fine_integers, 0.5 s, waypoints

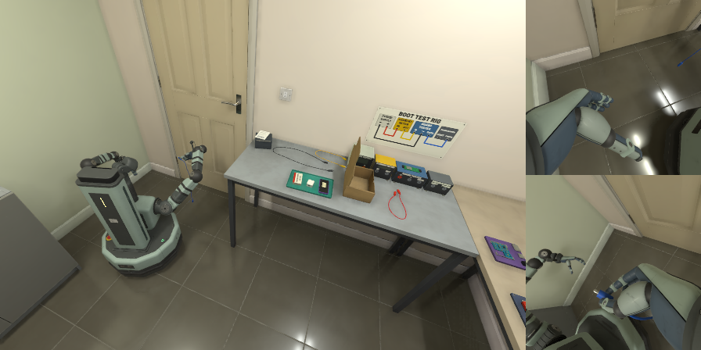R 463 -209 593, -51 85 -16, 66 26 -70, 3, tips 13 27 104, 13 47 105, 6 38 54, -9 36 48. L 472 250 380, -61 -42 -67, -79 23 57, 81, tips 13 10 103, 18 -89 104, 3 -89 105, -11 -90 102. Base. Camera -983 -830 1666, 77 -3 -64, 2 -100 7
46284,-20916,59254,-13701,-10684,-1780,313,1297,2676,10412,1343,4728,10536,562,3768,5374,-882,3621,4750,47179,24974,37993,15664,-17060,-1436,8060,1261,1029,10332,1775,-8899,10427,332,-8948,10526,-1056,-9013,10209,0,0,0

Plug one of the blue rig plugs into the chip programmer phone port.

46299,-20900,59247,-13706,-10684,-1777,0,1367,3477,10169,1437,3957,10259,560,3769,5363,-881,3629,4752,47183,24989,37982,15666,-17059,-1438,8060,1260,1026,10333,1776,-8897,10428,332,-8946,10526,-1057,-9014,10208,-5,-5,0
